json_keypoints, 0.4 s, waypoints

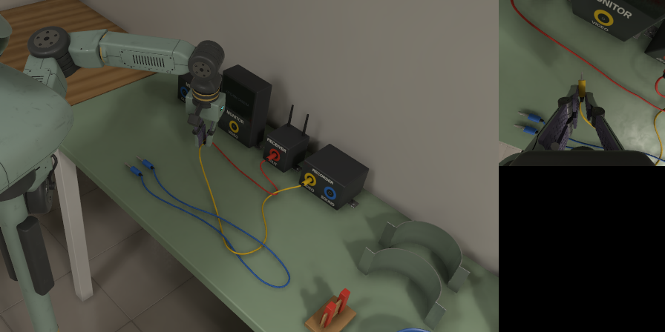R 667 -161 80, 12 2 -99, 15 -99 0, 11. Base. Camera -264 -653 915, 71 27 -65, 45 -89 12
{"arm": {"points": [652.6, -163.8, 199.4, 664.6, -146.1, 80.3, 669.3, -176.4, 80.3]}, "base": [0.0, 0.0, 0.000]}

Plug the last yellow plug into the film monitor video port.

{"arm": {"points": [708.2, -149.9, 189.9, 725.5, -144.4, 70.9, 720.4, -163.7, 70.9]}, "base": [-0.3, 0.0, 0.000]}
